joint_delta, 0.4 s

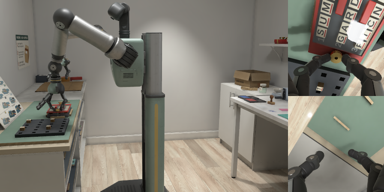R joints 143 59 -137 110 -83 23 88, 467 -394 188, -1 0 -100, 73 69 -1, 48, tips 0 -33 145, 23 103 129, 0 32 146, -23 103 129. L joints 125 13 -131 116 -48 18 -159, 451 73 73, 0 1 -100, -97 -23 0, 19, tips 0 20 145, 23 -104 128, 0 -17 146, -23 -104 128. Torso joints 657. Base. Camera 216 1772 454, -15 -97 -19, -99 16 0

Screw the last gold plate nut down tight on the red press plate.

R500501500500500500500501t500499500i500500500m500501500r500500500 L564438414508618524372485t500489496i500500500m500513495r500498498 B500500500
